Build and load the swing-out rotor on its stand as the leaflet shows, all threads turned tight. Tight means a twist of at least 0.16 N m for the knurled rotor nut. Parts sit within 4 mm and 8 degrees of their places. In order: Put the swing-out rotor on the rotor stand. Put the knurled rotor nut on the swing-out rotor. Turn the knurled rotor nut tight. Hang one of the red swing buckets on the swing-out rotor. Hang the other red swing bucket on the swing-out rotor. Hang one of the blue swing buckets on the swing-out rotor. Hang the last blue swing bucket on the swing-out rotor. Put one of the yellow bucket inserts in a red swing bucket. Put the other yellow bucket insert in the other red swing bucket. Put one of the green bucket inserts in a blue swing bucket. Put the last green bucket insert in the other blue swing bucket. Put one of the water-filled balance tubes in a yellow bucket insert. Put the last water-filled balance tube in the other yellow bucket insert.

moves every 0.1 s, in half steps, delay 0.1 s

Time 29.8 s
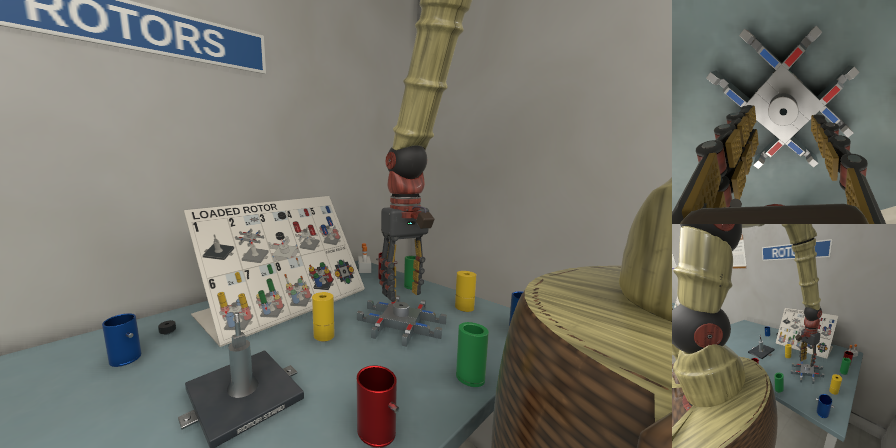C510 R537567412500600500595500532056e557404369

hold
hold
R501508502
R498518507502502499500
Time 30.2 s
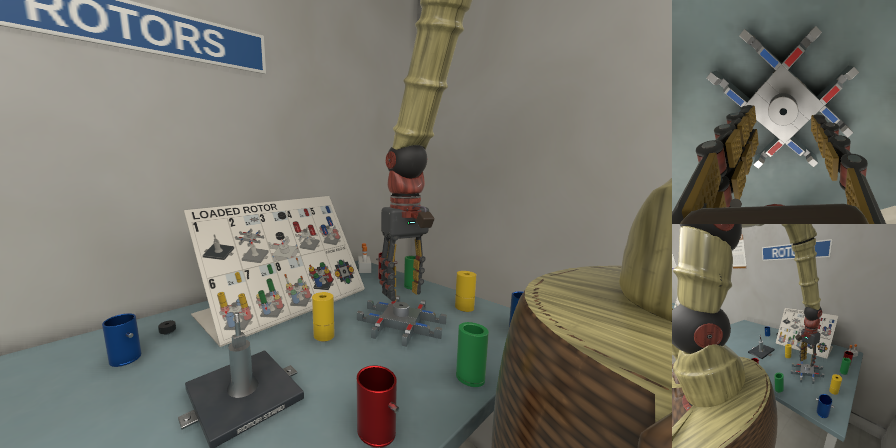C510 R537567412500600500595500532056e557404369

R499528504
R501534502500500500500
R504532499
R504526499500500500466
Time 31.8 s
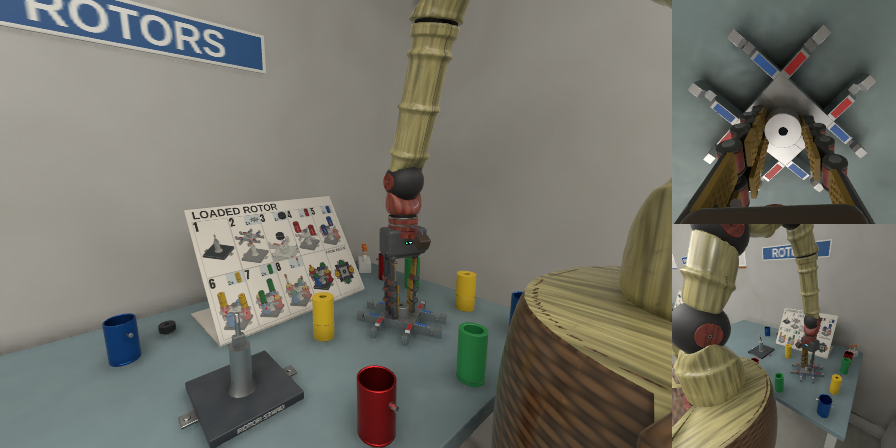C510 R536577413501600500595500531034e554411376

R474408477500510500500
R459406467500512500500
R445416458500512500500
R435430453498512501500
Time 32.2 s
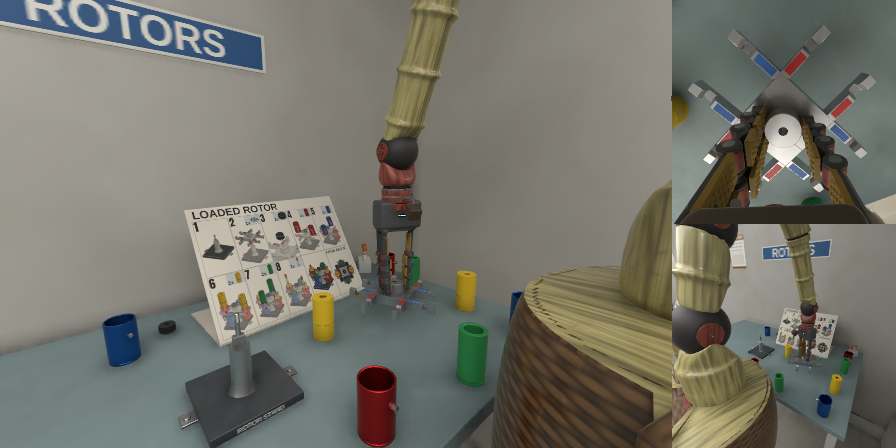C510 R531560409500600501597500524034e555400363

R429438451499512502500
R427448445499512502500
R426452441500512500500
R424456442500512500500
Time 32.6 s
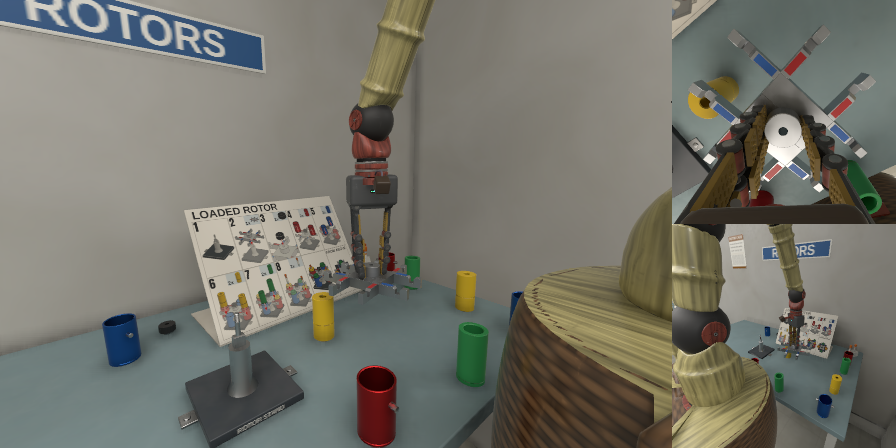C510 R516548398500600500599499515034e553393350

R419462441499512502500
R419468439499512502500
R419472439499512502500
R419476439499512502500
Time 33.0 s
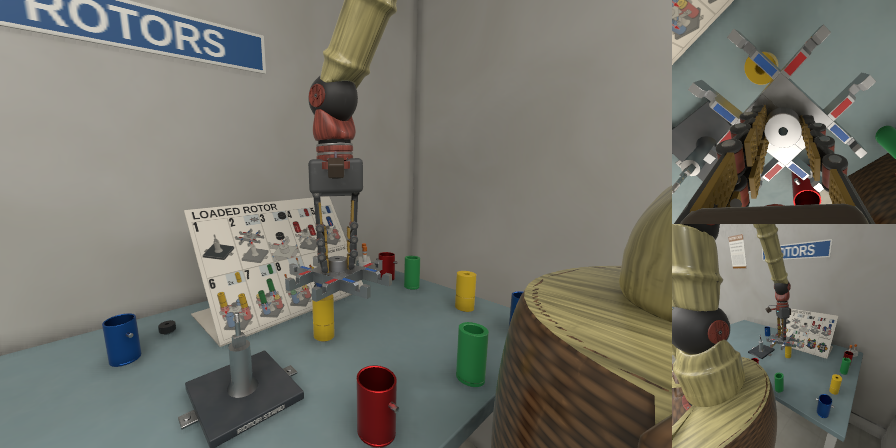C510 R499541385501600501600499506034e548390341

R419478439499514502500
R416482438499512502500
R416486438499512502500
R418492437498512501500
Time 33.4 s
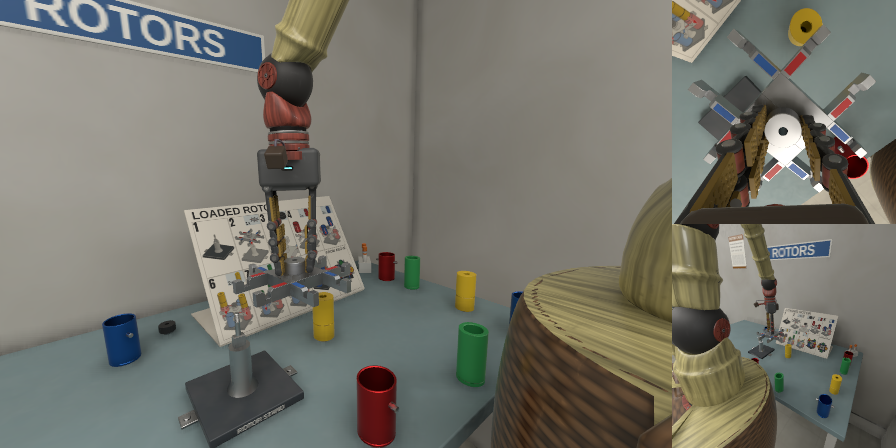C510 R481538372501600501600499496034e541391335

R424496442499512502500
R442504455499510502500
R464508471499508502500
R485506486
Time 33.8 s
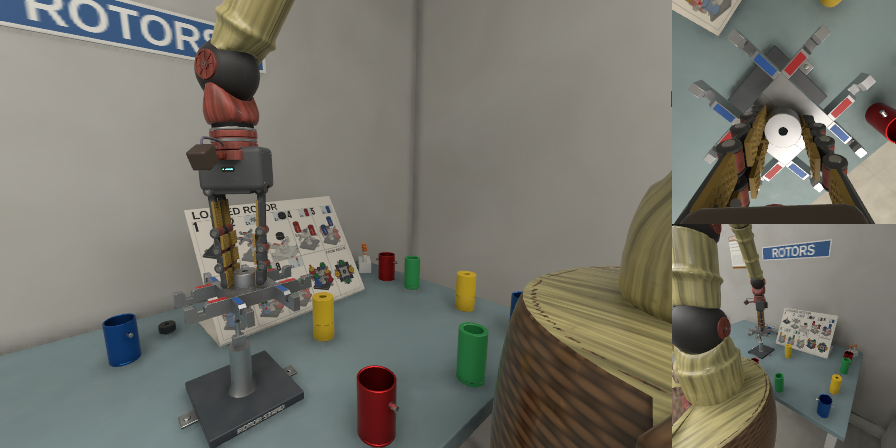C510 R465539361501600500599499488034e533394331

R497498497501502502500
hold
hold
hold
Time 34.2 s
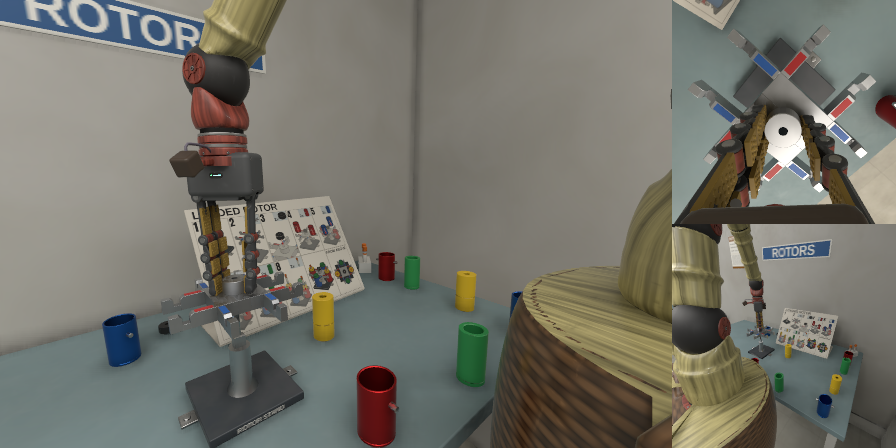C510 R463540359500600500599500486034e531395331

hold
hold
hold
R503492497
hold
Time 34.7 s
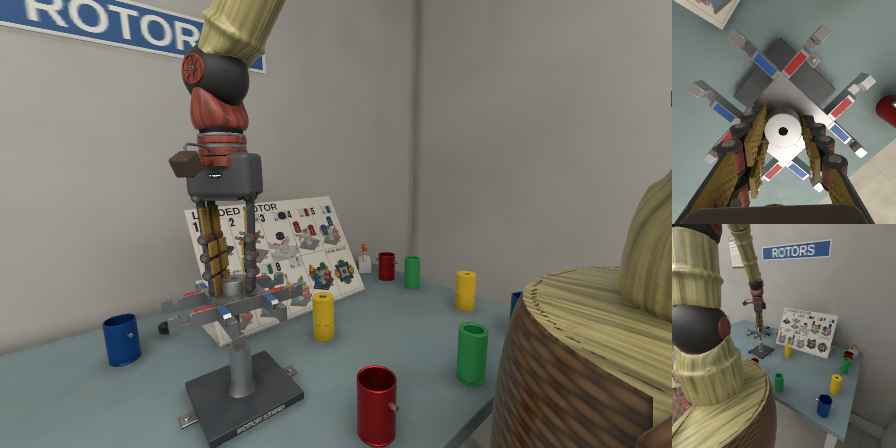C510 R463540359500600500599500486034e531395331

hold
R502494499
R502496499
R503500497500496500500
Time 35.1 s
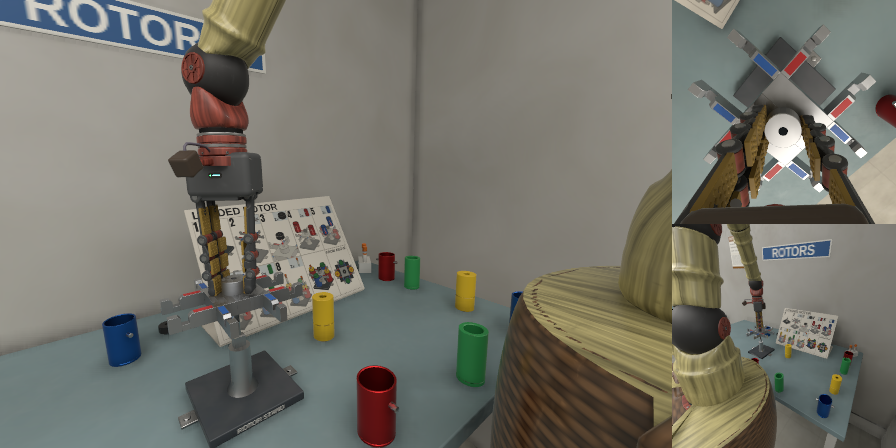C510 R463540359500600500599500486034e531395331

R505504494
R503504497
R504504499
R502504499
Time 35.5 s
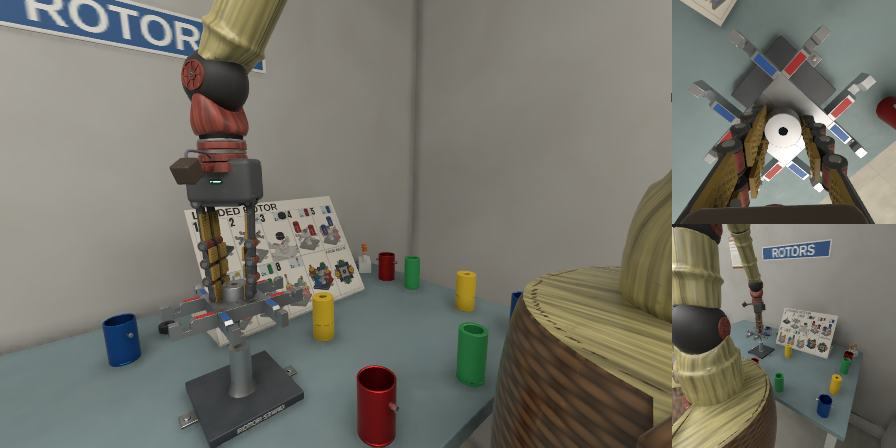C510 R463542358501600500599499488034e530396331

R502504499
R502504499
R504504499
R504504499
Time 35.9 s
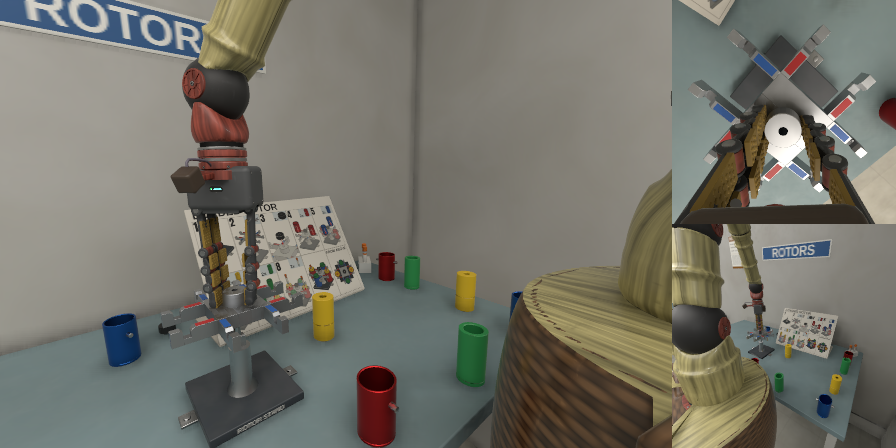C510 R463545359501600500599499488034e528397332

R504504499
R503506497
R501506498
R502506499
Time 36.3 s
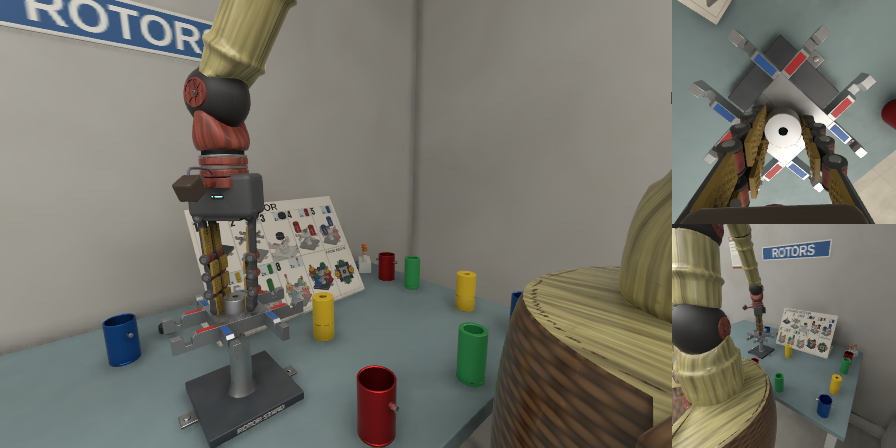C510 R463547358501600500599499488034e527398332

R502504499
R504504499
R504504499
R504504499
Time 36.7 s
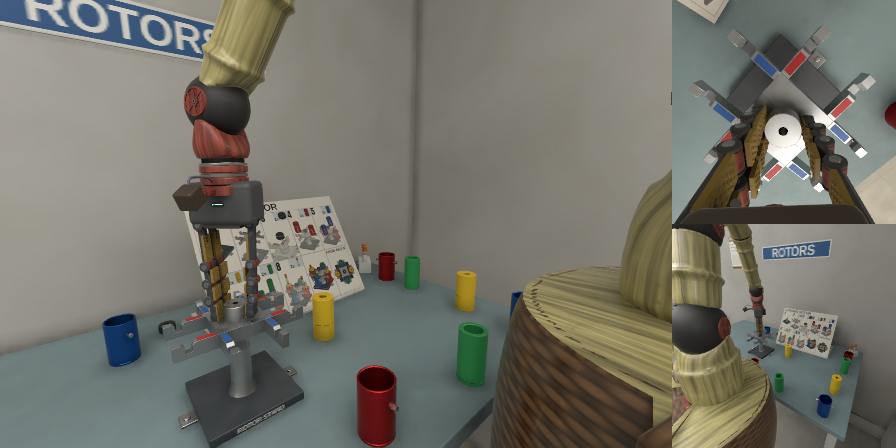C510 R463550358501600500599499488034e526399333

R502504499
R502504499
R502506499
R502506499
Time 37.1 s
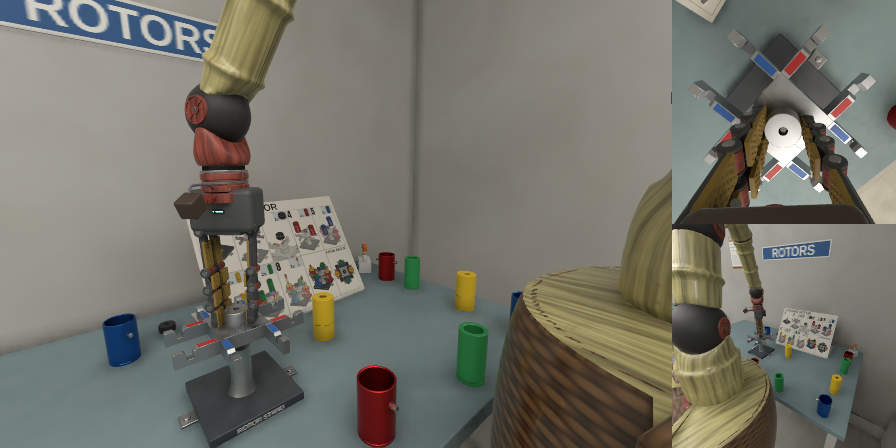C510 R463552358501600500599499488034e524401333

R502512499
R502516499
R500494500
hold
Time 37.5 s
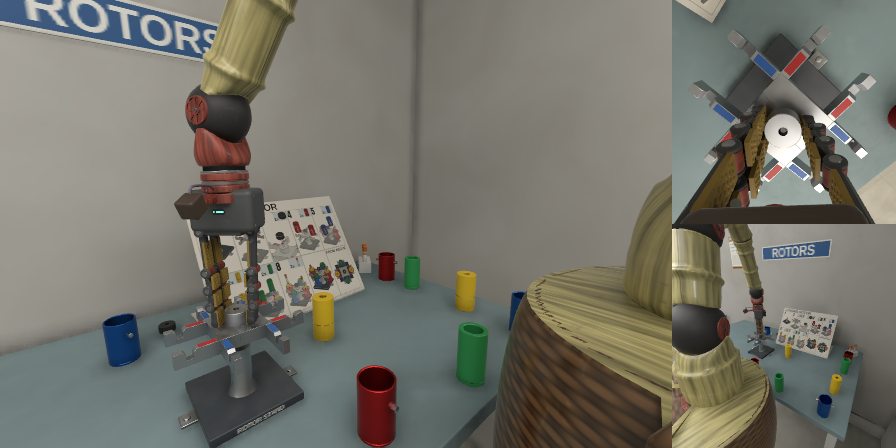C510 R463552358501600500599499488034e524401334

R502494499
hold
hold
hold
hold
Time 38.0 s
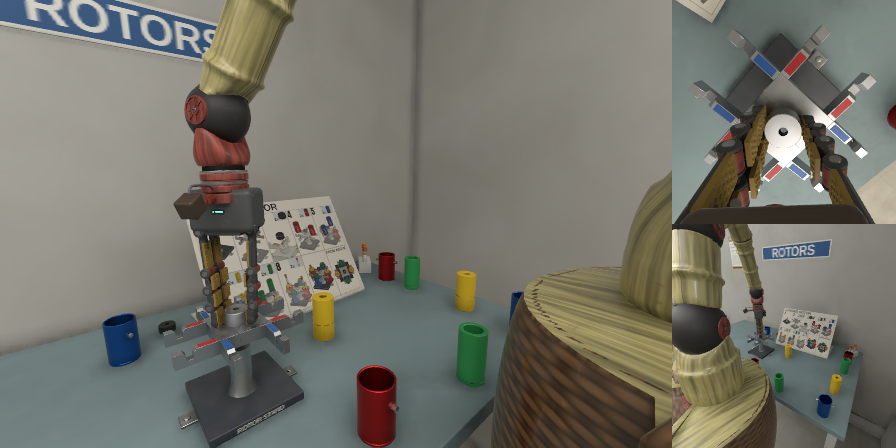C510 R463552358501600500599499488034e524401334

R503494497
hold
R503498497
R504502499
R504508499
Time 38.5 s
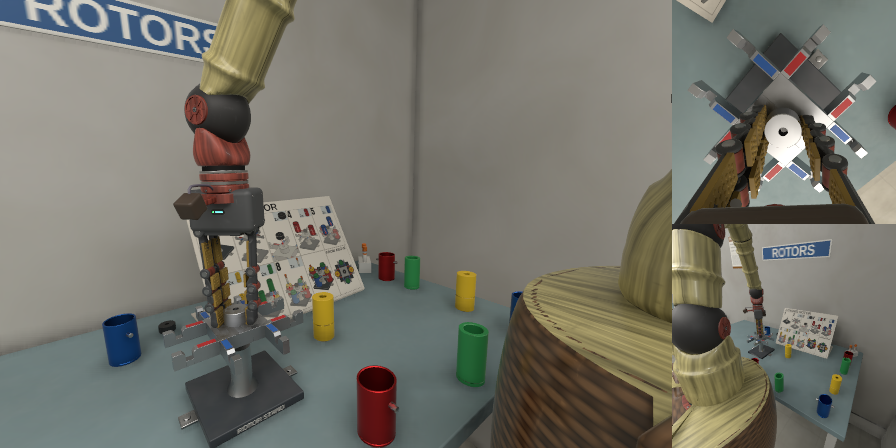C510 R463552358500600500599500488034e524401333

R504512499
R504518499
R502494499
hold
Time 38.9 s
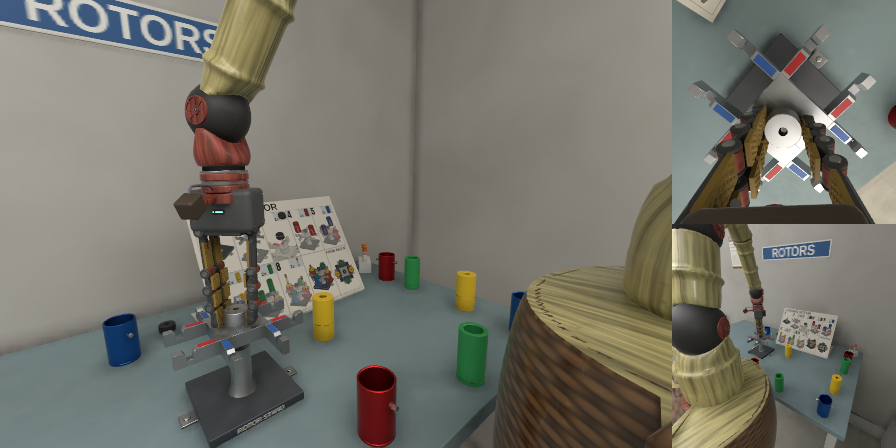C510 R463552358501600500599500488034e524401334

hold
hold
hold
hold
